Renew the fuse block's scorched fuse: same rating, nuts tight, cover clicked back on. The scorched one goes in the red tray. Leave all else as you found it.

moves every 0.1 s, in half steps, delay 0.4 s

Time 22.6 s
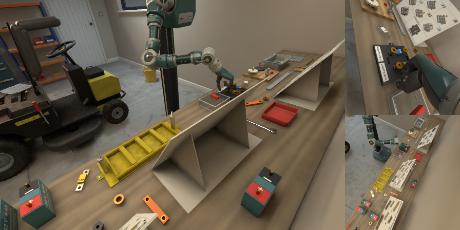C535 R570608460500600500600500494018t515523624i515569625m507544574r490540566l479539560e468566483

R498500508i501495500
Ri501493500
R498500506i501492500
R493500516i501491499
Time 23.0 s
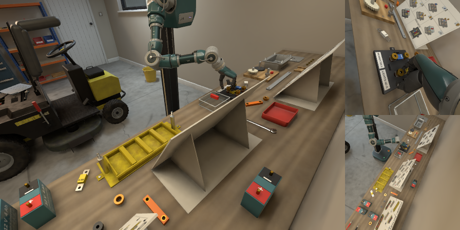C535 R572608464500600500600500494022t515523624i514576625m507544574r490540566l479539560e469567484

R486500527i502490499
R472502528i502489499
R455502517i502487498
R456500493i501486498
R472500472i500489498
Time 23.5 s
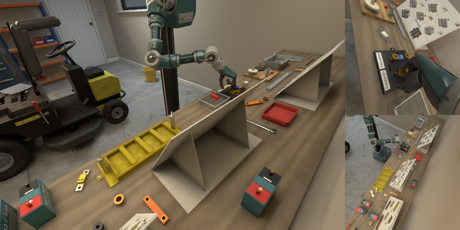C535 R572608464500600500600500494022t515523624i514576626m507544574r490540566l479539560e468567485

R494502466i499501500
R508500464i499506501
R528498474i499507501
R545498491
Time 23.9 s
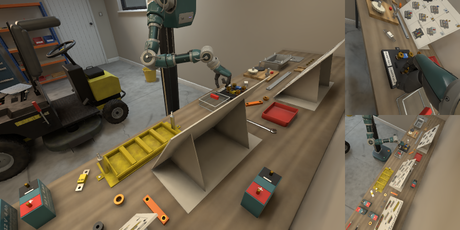C535 R566608468500600500600500494017t515523624i516566625m506544574r490540566l479539560e462567486

R539498514
R518498533i500502500
R498498540
R487498541
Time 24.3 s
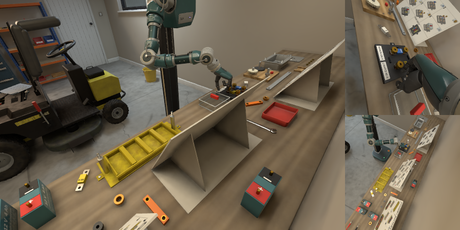C535 R567608460500600500600500494018t515523624i515568625m507544574r490540566l479539560e464565483

R472500530i501494500
R457502517i501491499
R458502495i501488499
R470502474i500486498
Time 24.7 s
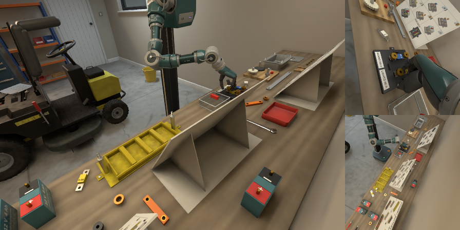C535 R572608464500600500600500494022t515523624i514576626m507544574r490540566l479539560e468567484

R491500457i499491499
R506500460i499499500
R528498474i500503500
R547498491i500504500
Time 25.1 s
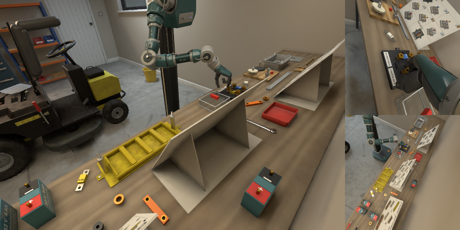C535 R565608468500600500600500495019t515523624i516570625m506544574r490540566l479539560e461566485

R541498515
R518498531i500502501
R496498540
R485498541
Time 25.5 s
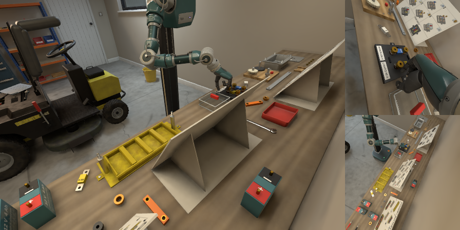C535 R568608460500600500600500494018t515523624i515568625m507544574r490540566l479539560e467565483

R472500530
R457502515i501491499
R458502495i500489498
R469502476i500486498
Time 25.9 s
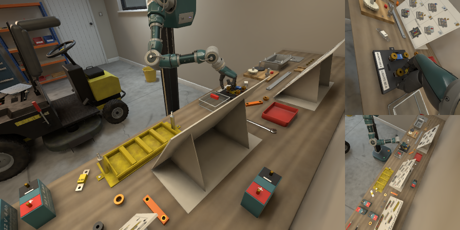C535 R572607465500600500600500494022t515523624i514577626m507544574r490540566l479539560e467567485

R488500459i499491498
R507500458i499499500
R528498472i499503501
R547498491i500504501
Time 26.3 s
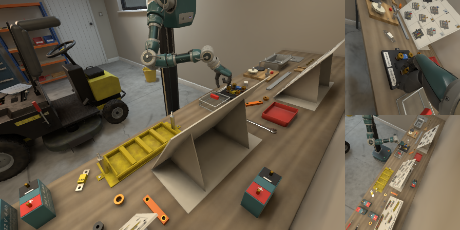C535 R566608469500600500600500495021t515523624i516574626m506544574r490540566l479539560e462566485

R539498514
R518498531i500502500
R498498540
R487500541
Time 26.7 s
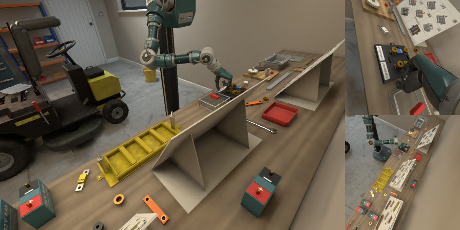C535 R567608460500600500600500494018t515523624i515568625m507544574r490540566l479539560e464565483

R472500532i501494499
R457500517i501491499
R458502495i501488499
R470502474i500488499
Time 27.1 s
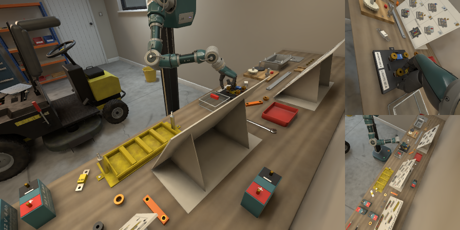C535 R572607464500600500600500494022t515523624i514576626m507544574r490540566l479539560e468567484

R492500463
R508498462i499500500
R530498474i500503500
R545498489i500504500
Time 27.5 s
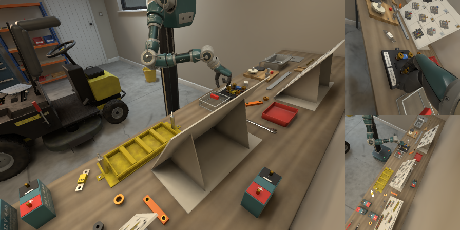C535 R565607467500600500600500494018t515523624i516569625m506544574r490540566l479539560e461566485

R537500512
R516498533
R497498542
R488500539i500498500
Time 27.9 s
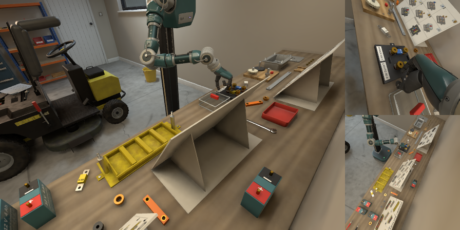C535 R567608460500600500600500494018t515523624i515568625m507544574r490540566l479539560e464565482

R472502528i500495500
R457502513i500493500
R458502493i500491500
R472502474i500491499
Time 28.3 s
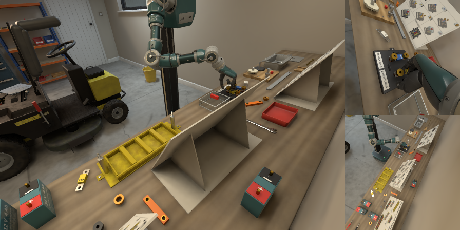C535 R572607465500600500600500494022t515523624i515576625m507544574r490540566l479539560e467567484

R492500463i500496499
R508500462i500501500
R530498474i500503500
R547498491
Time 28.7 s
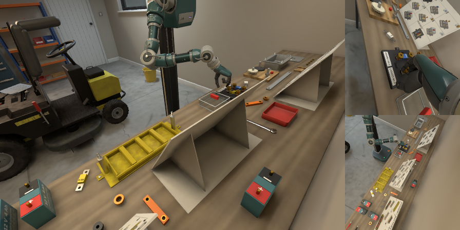C535 R566607468500600500600500495019t515523624i515570626m506544574r490540566l479539560e461566485

R547500513
R536502530
R520502529
hold
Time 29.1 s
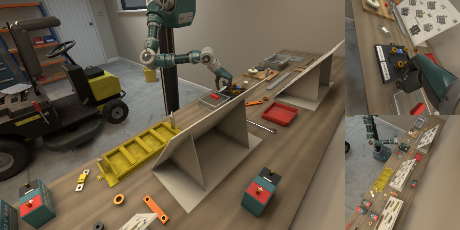C535 R568608460500600500600500494018t515523624i515569625m507544574r490540566l479539560e467565482

hold
hold
hold
hold
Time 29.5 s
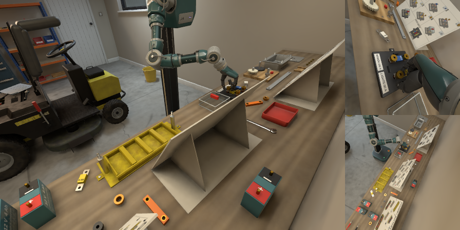C535 R575608464500600500600500494019t515523624i515570625m506544574r490540566l479539560e471566483

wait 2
Rt500504500i500496500
hold
Rt500504500
Rt500504500i500496500
Ri500496500
Rt500503500i500501500
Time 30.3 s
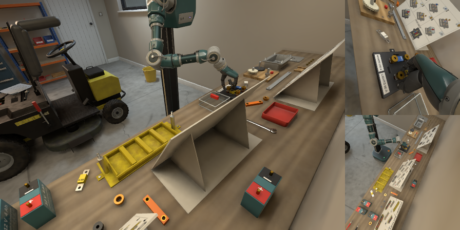C535 R575608464500600500600500494018t515524624i515570625m507544574r490540566l479539560e471567483

Rt500503499i500496499
Rt500509497i501489497m500500498r500501498l500500498
Rt501515496i502483495m500500497r500500497l501500497
Rt502515496i503483495m500500497
R500496504t502516496m500500497r500500497l501501497
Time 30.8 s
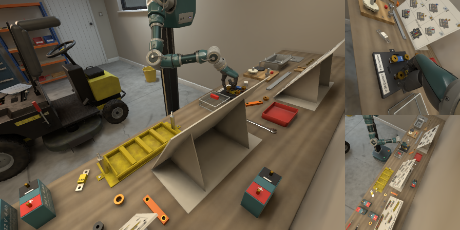C535 R575608464500600500600500494012t515528624i515567626m507544574r490540566l479539560e471567483

R500492504m500500497r500500497
R500486502m500500497l500500498
R500480502t502512496i501486496m500500497r500500497l500500498
R494474506t501507498i500491498m500500497l500500498
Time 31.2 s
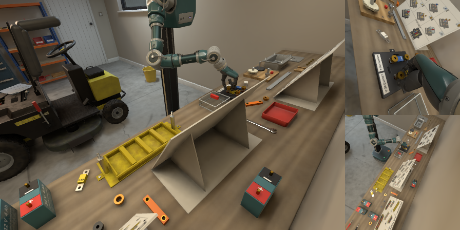C535 R575608464500600500600500494010t515530624i516565625m507544571r490540563l479539557e471567483

R479470513t501506498i500493498m500500497r500501497l500501498
R461482522m500500497l500501498e461500508
R440506528m500501498
R446530527t501508498r500501499l500501499
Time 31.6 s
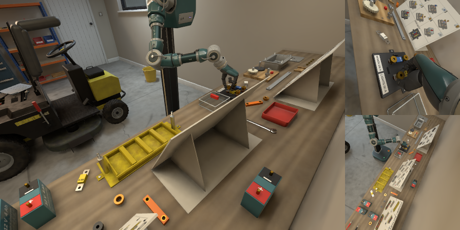C535 R575606464500600500600500494010t515530624i516565625m507544568r490540560l479540555e471566483

R469546514m500500499
R494544506m500500499r500501499
R502528502r499501499l500500499
R502512502
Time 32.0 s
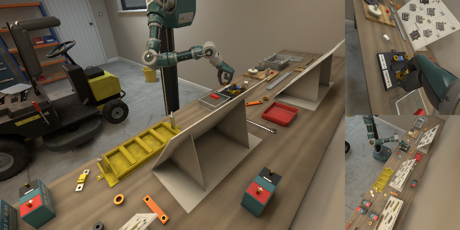C535 R567603467500600500600500494011t515529624i515565625m507544564r490541557l478541552e463566484

hold
hold
hold
R500500502t501504499i501496499
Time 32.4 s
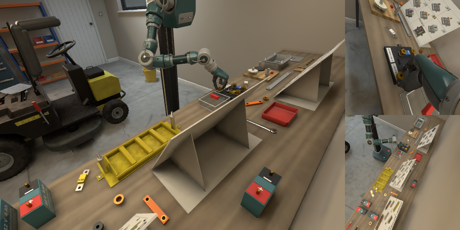C535 R563611469500600500600500494011t515529624i515565625m507545563r490542556l478542551e459567487

R500502502t499500500i500499500
R500500502t500499500i500501500
Rt500498500i500502500
R500498502t500498500i500502500
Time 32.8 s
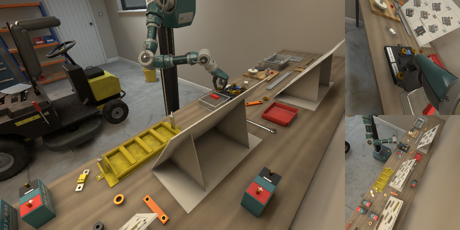C535 R563612469500600500600500494011t515529624i515565625m507545563r490542556l478542551e459567487

R502492502t500497500i500503500
R502472502m500500502r500499501l500499501
R508454498t500497500i500502500m500499505r501497503
R536456476m500498507r500498506l501498505
R565474452i500501500m500499507l501499504
R582490439m499500506r500500503l501498504
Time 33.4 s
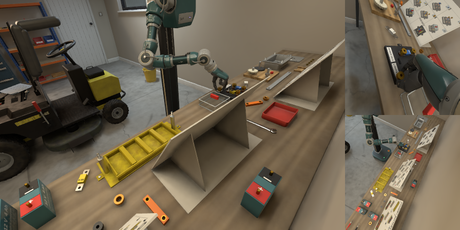C535 R563611469500600500600500494015t515526624i515568625m507545563r490542556l478542551e459567487

R582498441r500500502l501499503
R565500454r500500502
R544498471m500500501r500500502
R521498485m500500501r500500502l500500502
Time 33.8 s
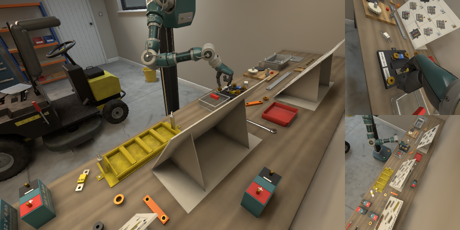C535 R570604464500600500600500494018t515523624i515570625m507543570r490540561l478540555e467565483

Rr500500502
hold
Rl500501501
hold
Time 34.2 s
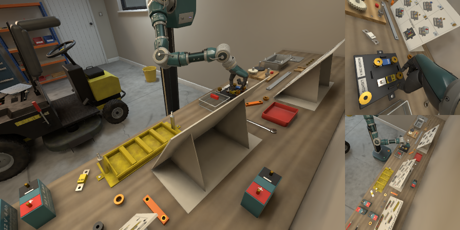C535 R585604453500600501600500494019t515523624i515571625m506543573r490540564l479539558e483563479

hold
R468506530
R441512552
R447520545
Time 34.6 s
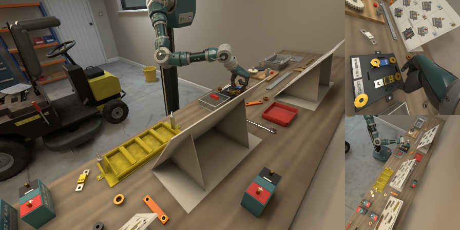C535 R585604453500600500600500494019t515523624i515571625m506543574r490540566l478539560e483563479

R479522517
R500518494
R503508482
R499502480
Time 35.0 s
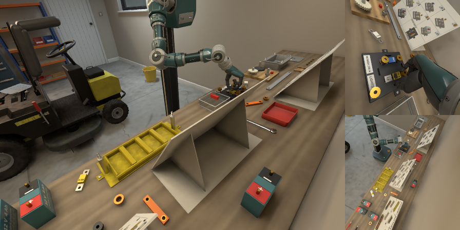C535 R577606459500600500600500494019t515523624i515571625m506543574r490540566l478539560e476565481

R497502486
R497502484i499501500
R497502480i498501500
R498502474
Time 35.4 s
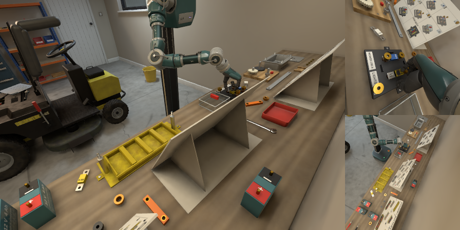C535 R577608457500600500600500494019t515523624i516570625m506543574r490540566l478539560e474565481

R498500472i497507501
R500500472i496510502
R503500476i497511502
R525500483i497510501
